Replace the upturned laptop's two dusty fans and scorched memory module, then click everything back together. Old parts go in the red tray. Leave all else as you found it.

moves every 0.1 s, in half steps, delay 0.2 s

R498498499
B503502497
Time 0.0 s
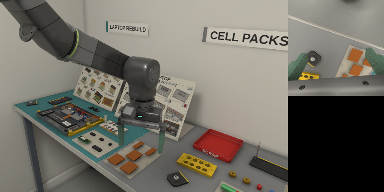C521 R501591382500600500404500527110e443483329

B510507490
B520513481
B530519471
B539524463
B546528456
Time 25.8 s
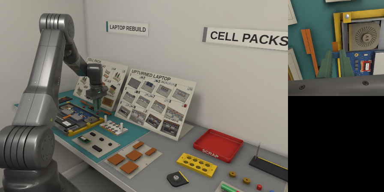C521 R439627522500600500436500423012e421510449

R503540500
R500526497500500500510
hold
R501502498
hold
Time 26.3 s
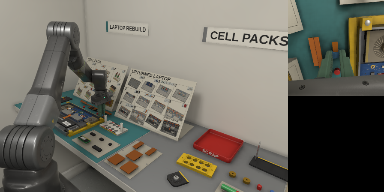C521 R443636524500600500436500423012e424517455

hold
hold
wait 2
R500484497
R497468498500500500493
R487454501
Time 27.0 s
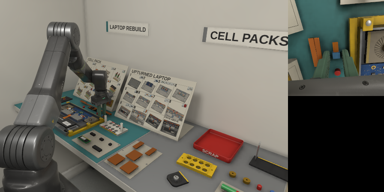C521 R443635524500600500436500423022e424517455

R473450503
R449464510
R424484517
R409496521
R405498521
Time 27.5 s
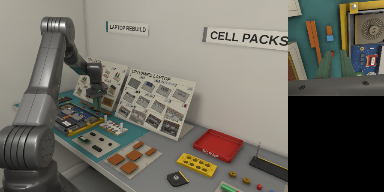C521 R434626526500600500436500423015e421513452

R405498521
R405498521
R406498519
R408498519
R421498518
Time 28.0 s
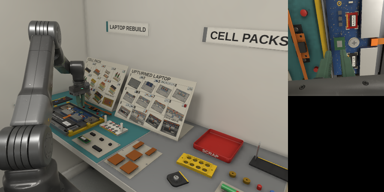C521 R408626533500600499436500423015e407517454

R438502512
R464510506
R487518501
R498512499
hold
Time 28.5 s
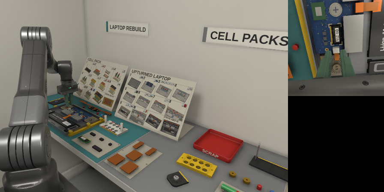C521 R392628537500600499436500423015e398523456

hold
R500506497
R500516500
R500520500
R501516498
R501508496
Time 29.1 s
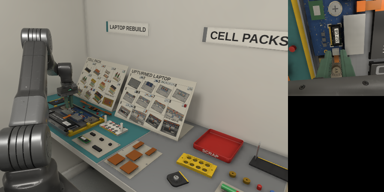C521 R391631537500600500436500423015e397524457

hold
hold
R500498497502500501484
hold
hold
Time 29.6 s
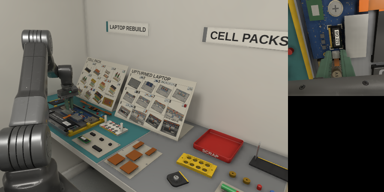C521 R391633537500600500436500423015e397526458

hold
hold
hold
hold
hold
R501496498
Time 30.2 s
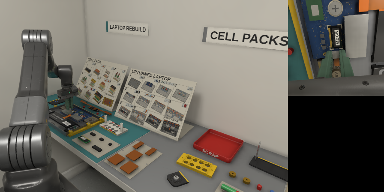C521 R391633537499600500436500423012e397525458

R501494498
R501490498
R501486498501500498500
R500478497
R500476497
R500470497
R500470497
R500480497
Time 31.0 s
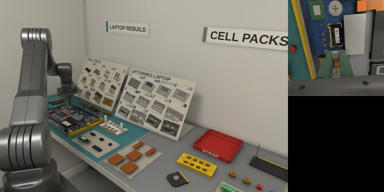C521 R391630537500600500436500423012e397524457

hold
hold
R506498512
R514498529
R526498557
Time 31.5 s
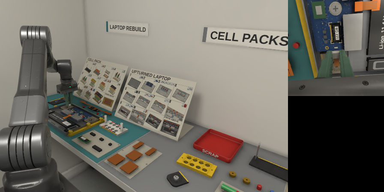C521 R391626537500600500436500423012e398523456

R532498579
R534504580
R528512568
R517530542
R508548516
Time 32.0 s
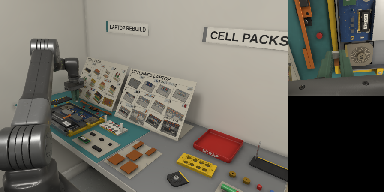C521 R398626553500600500436500423012e401536466

R503542502
R501524498500502500510
R500508497
hold
hold
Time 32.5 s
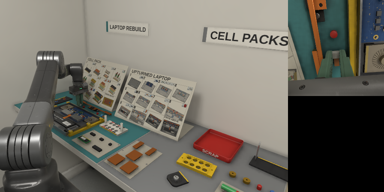C521 R400636559500600500436500423012e402548471

hold
hold
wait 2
R500484497
R501466496500500500523
R497452483
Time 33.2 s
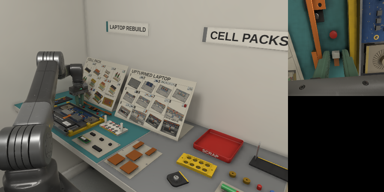C521 R400635559500600500436500424022e402547471

R493448465
R485462438
R478484413
R474496401
R476498399
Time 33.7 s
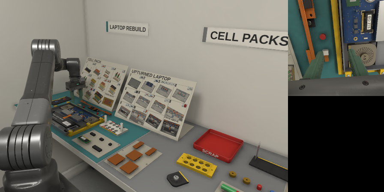C521 R398626550500600500435500424045e401535465

R477498408
R482502421
R489518450
R495532477
R499532492
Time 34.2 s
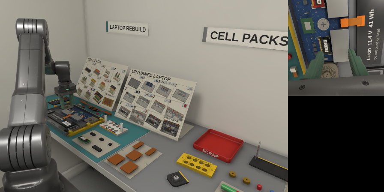C521 R392626526500600500436500423045e398515450

R501524496
R501512498
hold
R501498498
R501498498500500500460
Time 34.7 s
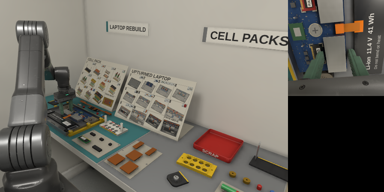C521 R391633525500600500436500424045e397517452

R500498497500500500460
R500498497500500500460
hold
R501498498502500501464
hold
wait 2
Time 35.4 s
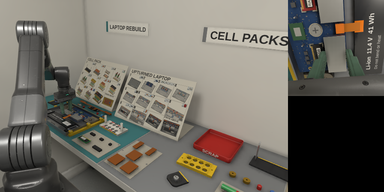C521 R391633525500600500436500423036e397517452

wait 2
R501496498
R501494498
R501492498
R501490498
R500488497
R500482497
R496476499
R492474504
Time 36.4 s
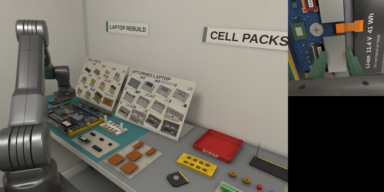C521 R391631525500600500436500424036e397516450

R486476510
R485482511
R490492507
R496496502
R500498497
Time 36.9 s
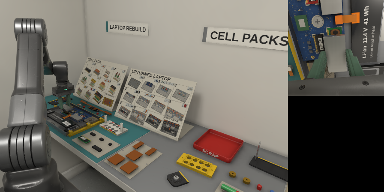C521 R389626527500600500436500424036e396516450

hold
R499498494
R492498484
R481498467
R467498443
R459502430
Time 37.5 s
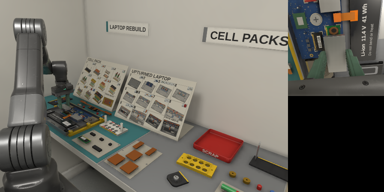C521 R388626526500600500436500424036e396515449

R467514443
R481526467498500499500
R493528485
R499524494500500500510
R501512498
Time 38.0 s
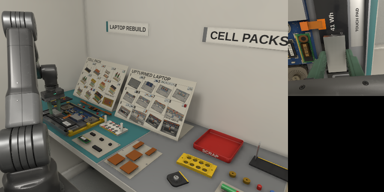C521 R379629513500600500436500424036e391510443

hold
hold
hold
hold
R501482498
R504468501500500500478
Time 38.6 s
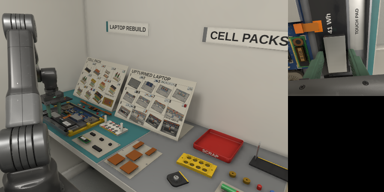C521 R379632512500600500435500424046e390511444

R515466513
R531474529
R547486545
R554498552500498500500
R539518538
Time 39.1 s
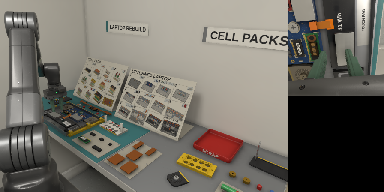C521 R384626517500600500436500424025e393510443

R520532517
R507532505
R503524500
R500512497
R500504497
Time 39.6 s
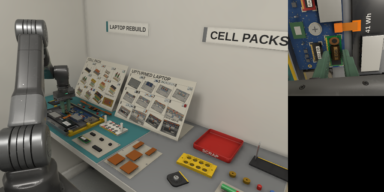C521 R391632524500600500436500423024e397516451

hold
R502498497500500500476
hold
hold
hold
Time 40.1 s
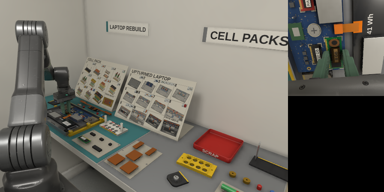C521 R391633524500600500436500423024e397517451

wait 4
R498496499
R498494499
R498492499
R500488497
R500480497
R501476498
R501470498
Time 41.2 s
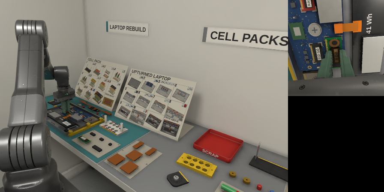C521 R391632524500600500436500423013e397516450

R500470497
R500480497
hold
hold
R501482498
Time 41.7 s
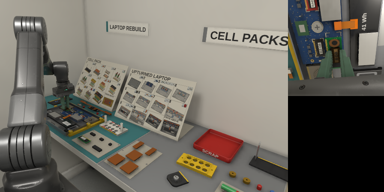C521 R391626524500600500436500423013e397513448

R502468497
R506466495
R514474490
R541486477
R565494463
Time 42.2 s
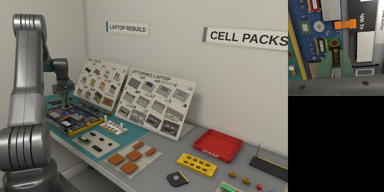C521 R391621524500600500436500423013e398511446

R584498454
R592498450
R595498449
R594498447
R594498447
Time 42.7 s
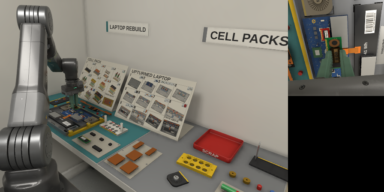C521 R409619514500600500436500423013e408504441

R596498448
R595500449
R593498448
R594498447
R596498448
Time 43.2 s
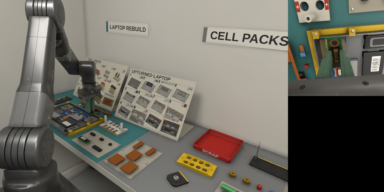C521 R435619500500600500436500423013e420497434

R595500449
R595498449
R594498447
R594498447
R593498448
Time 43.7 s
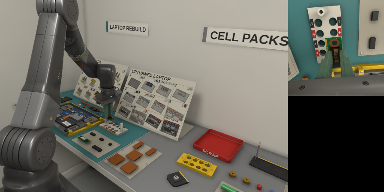C521 R461619487500600500436500423013e433494428

R595498449
R595498449
R593498448
R593500448
R593500448
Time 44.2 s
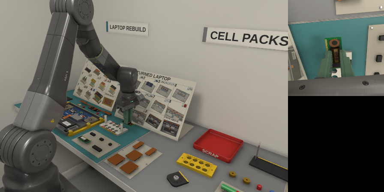C521 R490619471500600500436500423013e448494422

R593498448
R593498448
R595498449
R593498448
R593498448
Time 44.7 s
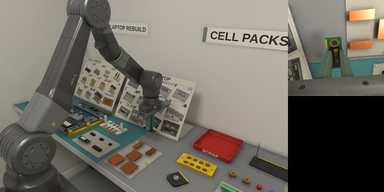C521 R513619458500600500436500423013e460496418

R593498451
R588498459
R578500469
R562500482
R549498493
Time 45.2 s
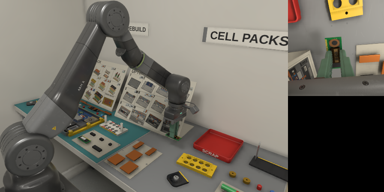C521 R541619445500600500436500423013e477503414

R559496503
R578498511
R589500526
R592500543
R587498557
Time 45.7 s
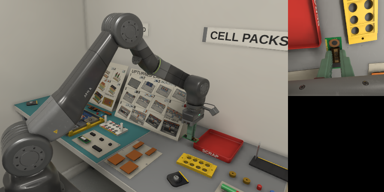C521 R557619444500600500436500423013e485510415

R581498562
R574498562
R564498555
R541502536
R517506517
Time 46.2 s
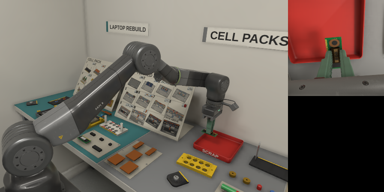C521 R581619459499600499436499423013e500533424

R504502505
R499500502
hold
hold
hold
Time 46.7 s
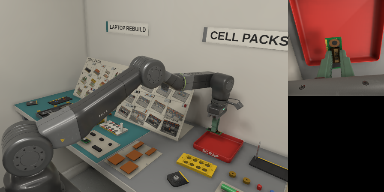C521 R587621464500600500436500423013e504543427

hold
R496498502
hold
R494498501
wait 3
R498508499
